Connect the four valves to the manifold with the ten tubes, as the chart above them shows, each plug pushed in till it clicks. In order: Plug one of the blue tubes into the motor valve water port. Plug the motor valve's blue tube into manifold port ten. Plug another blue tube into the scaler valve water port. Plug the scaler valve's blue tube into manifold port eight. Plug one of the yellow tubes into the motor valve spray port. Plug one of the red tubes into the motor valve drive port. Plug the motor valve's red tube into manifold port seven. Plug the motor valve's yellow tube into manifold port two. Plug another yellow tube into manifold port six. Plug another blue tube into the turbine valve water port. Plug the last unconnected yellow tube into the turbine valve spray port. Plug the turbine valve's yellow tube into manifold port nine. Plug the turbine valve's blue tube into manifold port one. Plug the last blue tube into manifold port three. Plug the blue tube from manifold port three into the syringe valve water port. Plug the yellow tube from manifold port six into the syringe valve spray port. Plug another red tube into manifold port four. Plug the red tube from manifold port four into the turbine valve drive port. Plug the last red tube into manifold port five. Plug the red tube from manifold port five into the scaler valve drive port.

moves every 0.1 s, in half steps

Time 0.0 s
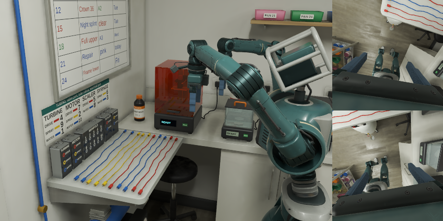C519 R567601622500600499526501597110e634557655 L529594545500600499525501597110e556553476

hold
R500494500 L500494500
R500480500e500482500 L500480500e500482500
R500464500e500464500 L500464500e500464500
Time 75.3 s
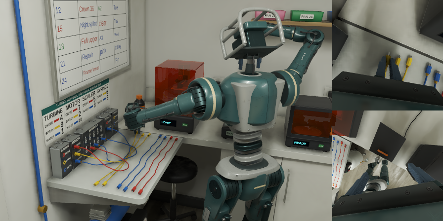C519 R615586690500600499591501542110e683542659 L461682694505585552599501489012e466624591

L477408460500464500500
L469402451501456498500e476450448
L467404447501452498500
L463410438498452499500
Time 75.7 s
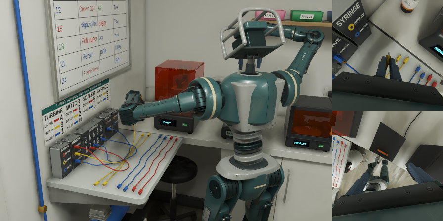C519 R615586689500600499591501542110e683542659 L455662684490585552598500519012e461615580

L459420429498452499500
L450444413500450500500
L443470400500450500500
L440488394498450499500
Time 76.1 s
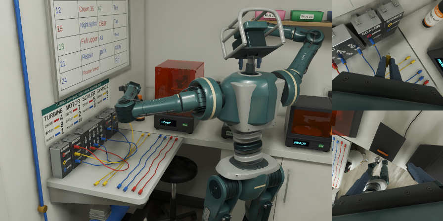C519 R615586689500600499591501542110e683542659 L445650666473585545585500553012e460607566

L440496391498450499500
L440508394500450500500
L440516398500452500500
L442526406498454499500
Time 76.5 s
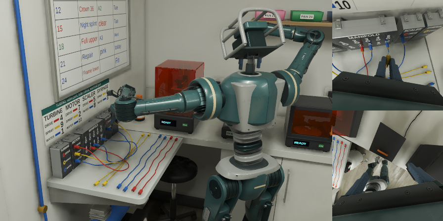C519 R615586689500600499591501542110e683542659 L432651644459585532561499580012e462600551

L444536415498456499500
L446548427500458500500
L449552441500462500500
L460552466500476500500
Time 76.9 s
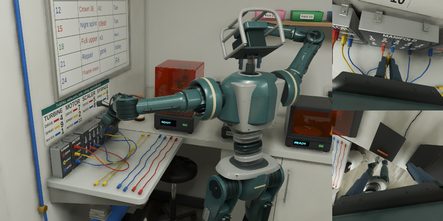C519 R615586689500600499591501542110e683542659 L421660628452586519534498594012e464597546

L469546493
L479528504
L487510506
hold
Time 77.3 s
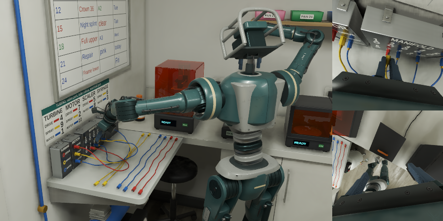C519 R615586690500600499591501542110e683542659 L416667628452586517530498595012e463600548

L499498502
hold
hold
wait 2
L489498503500498500500
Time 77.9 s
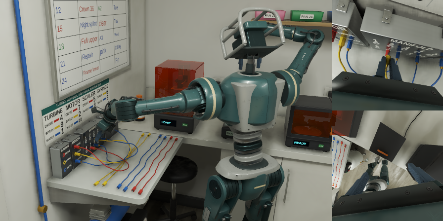C519 R615586689500600499591501542110e683542659 L415666628452586517530498595012e463600549

L480498506
L477500507
L480502506
L482500506
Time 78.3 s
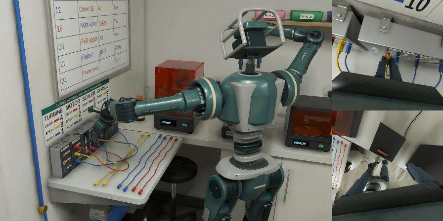C519 R615586690500600499591501542110e683542659 L411666629452586516529498596012e463602551

L481500505499500502500
L477500507
L474500508
L475500506
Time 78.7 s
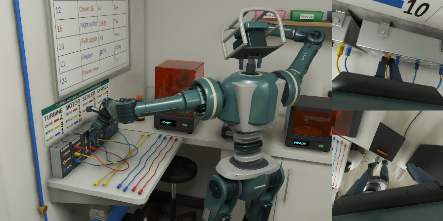C519 R615586689500600499591501542110e683542659 L409666630452587515529499596012e462603553

L484500504
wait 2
L495500501
L503500499
L505500499
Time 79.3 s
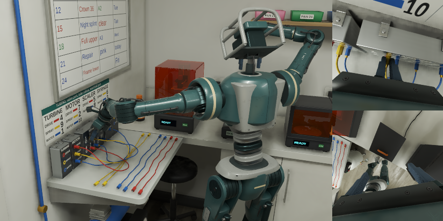C519 R615586689500600499591501542110e683542659 L409666630452586516529499596012e462603552

hold
hold
hold
L504500498501500498510
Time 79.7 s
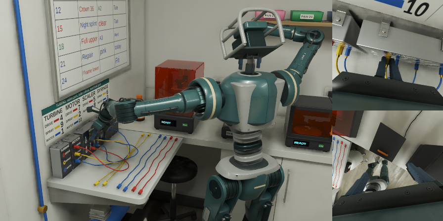C519 R614586690500600499591501542110e683542659 L409666630451586516529499596012e462603552

hold
hold
hold
L503496499
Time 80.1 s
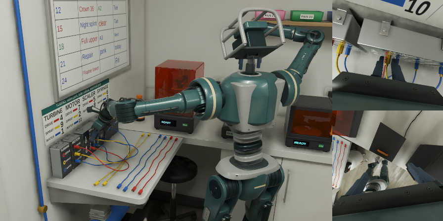C519 R615586689500600499591501542110e683542659 L410666629451586517529498596022e462602551

L519476493500496500500
L536458480500488500500
L545460457500472500500
L546474436500454500500
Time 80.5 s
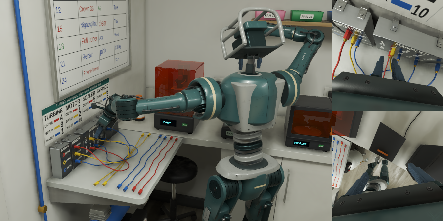C519 R615586689500600499591501542110e683542659 L416660625450586512520498598022e464598547

L541488424498446499500
L540496419498444499500
L536502414500442500500
L532506412500442500500e512482472
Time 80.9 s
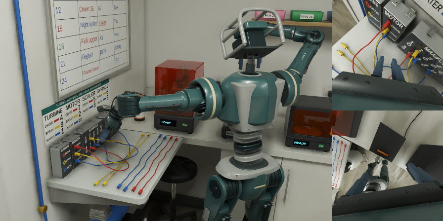C519 R615586690500600499591501542110e683542659 L425659606450586489474498597022e466592541

L527510413498444499500
L524512414499444497500
L525514412501444498500
L526516415500444500500
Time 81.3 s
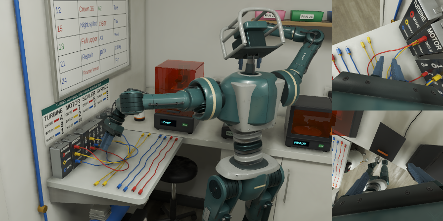C519 R615586690500600499591501542110e683542659 L430661590458587473442498582022e469588536

L526526418498444499500
L527536425498444499500
L528550430500444500500
L526556438500446500500
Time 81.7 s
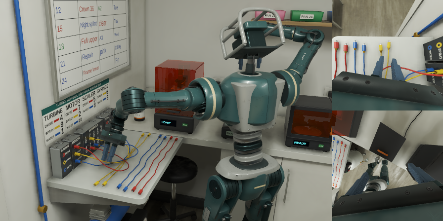C519 R615586690500600499591501542110e683542659 L436670572476587457412499547022e471586533

L515552444500456500500
L504544451500470500500
L498528468500486500500
L498512485
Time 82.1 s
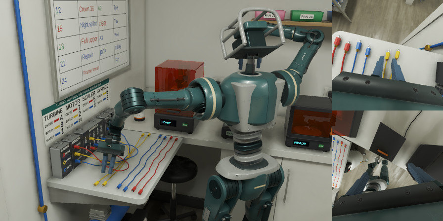C519 R615586689500600499591501542110e683542659 L437678563485587453404499529022e471586534

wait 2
L500500500
hold
L499504497
L496522488
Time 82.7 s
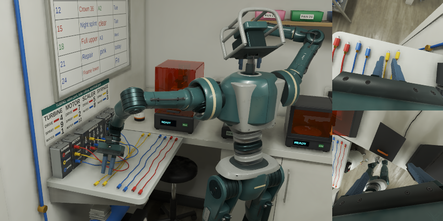C519 R615586689500600499591501542110e683542659 L437679563484587453405499530022e471586534

L490540478
L493544481
L496540491
L499528497
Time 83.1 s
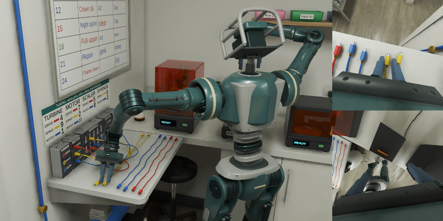C519 R615586689500600499591501542110e683542659 L436687559485587453405499530022e469588536

L498516499
hold
L500504500503500499500
hold
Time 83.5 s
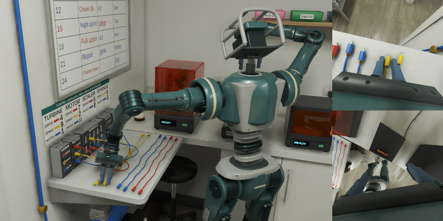C519 R615586690500600499591501542110e683542659 L436689559485587453404499530022e469589536

hold
L500502500
L500500500500500500478
hold
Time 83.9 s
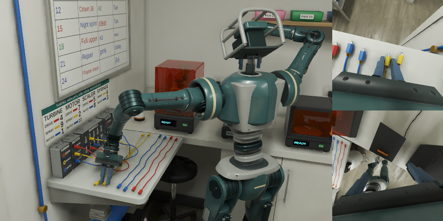C519 R615586689500600499591501542110e683542659 L436689559485587454404499529014e469589536

hold
hold
L500496500
L499474502500504500500
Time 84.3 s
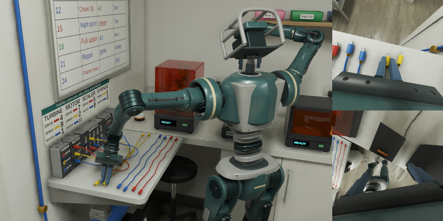C519 R615586690500600499591501542110e683542659 L436688559485587454405499530012e469588536

L499446506500512500500
L495426520500528500500e523472470
L491418534500542500500
L489416542500550500500
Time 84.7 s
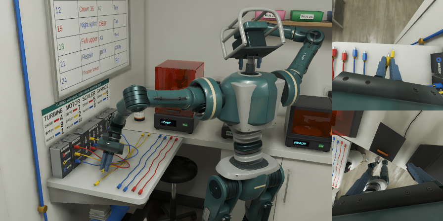C519 R615586689500600499591501542110e683542659 L435674563476587458412498547012e474583530

L488418547498552499500
L485426556500552500500
L480438567500552500500
L477458580500552500500
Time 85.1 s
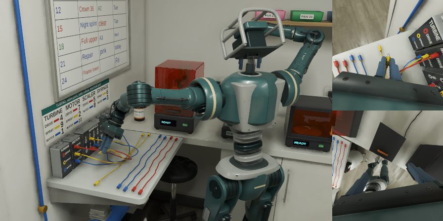C519 R615586689500600499591501542110e683542659 L431657577460587471440498580012e477579527

L475478588500552500500
L473494591499552502500
L472506593499552502500
L471520590502552501500
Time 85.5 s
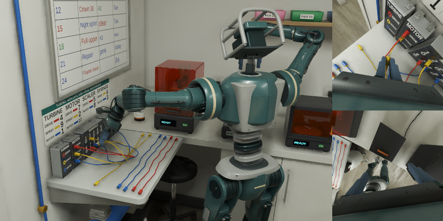C519 R615586689500600499591501542110e683542659 L425656596451586488474499597012e472584533

L472534586502552501500
L472550577500552500500
L472562570500552500500
L472570558502552501500
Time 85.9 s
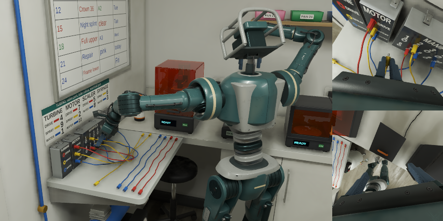C519 R615586690500600499591501542110e683542659 L419667612450586507512499599012e467592540

L474572547502548501500
L475562529500530500500
L475548515
L480528506
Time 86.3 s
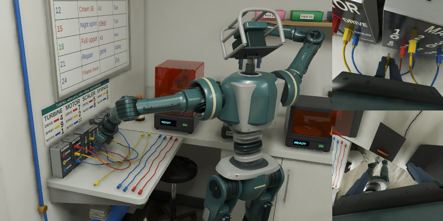C519 R615586690500600499591501542110e683542659 L414679618452586516530499595012e464598545

L486510503
L493500500
hold
hold
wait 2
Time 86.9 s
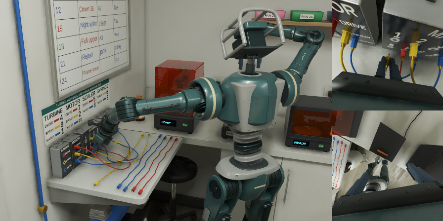C519 R615586689500600499591501542110e683542659 L412679618451586516529499596012e464599546

L489502503
L478502505502502501500
L476500509
L480500506
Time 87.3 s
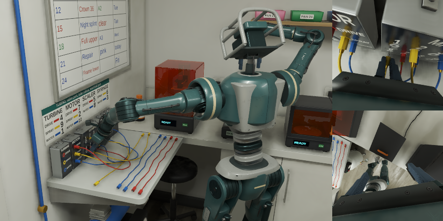C519 R615586690500600499591501542110e683542659 L409680619451586517530498595012e464600547

L482500506
L482498506
L478500505
L475500506
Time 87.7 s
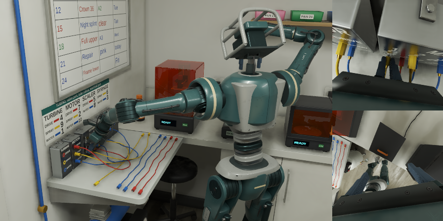C519 R615586689500600499591501542110e683542659 L407680620452586517530498595012e463602549

L478500505
hold
hold
L496500500
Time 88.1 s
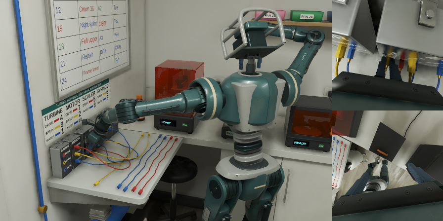C519 R615586689500600499591501542110e683542659 L405680621452586517530498595012e463603550

L504500498
hold
L504500498500500500500
hold
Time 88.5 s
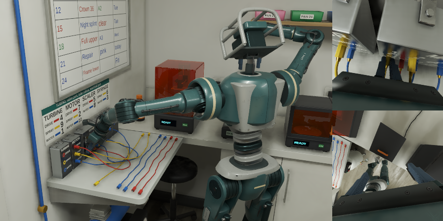C519 R614586690500600499591501542110e683542659 L406680620451585517530498595012e463602549

hold
L504500498498500499510
hold
hold
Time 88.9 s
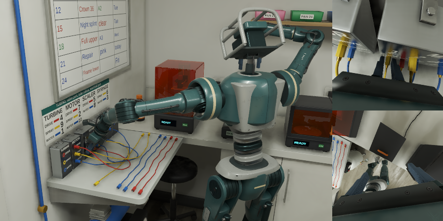C519 R615586689500600499591501542110e683542659 L406680620451586517530498595022e463602549

hold
L503496499500498500500
L519476493500496500500
L536454482500490500500
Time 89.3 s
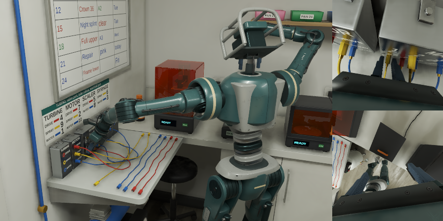C519 R614586690500600499591501542110e683542659 L408678620451586516529499596022e463600548

L553440462500472500500
L563438442500454500500
L565440432500444500500
L565446423501442498500e522464464
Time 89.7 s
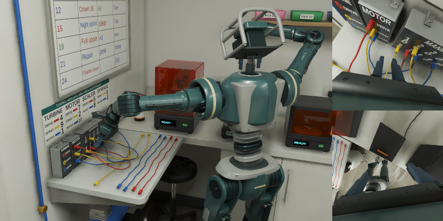C519 R615586689500600499591501542110e683542659 L420665609449586502501498600022e467591540

L567462417501442498500e523468465
L567478412498442499500e523468465
L568494408498442499500e524468468
L567506405498442499500
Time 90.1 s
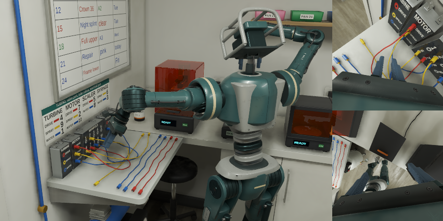C519 R615586689500600499591501542110e683542659 L432659593452586484466498594022e472584532

L565514404500440500500
L564518406498440499500
L568526410499442497500
L570536416499442497500
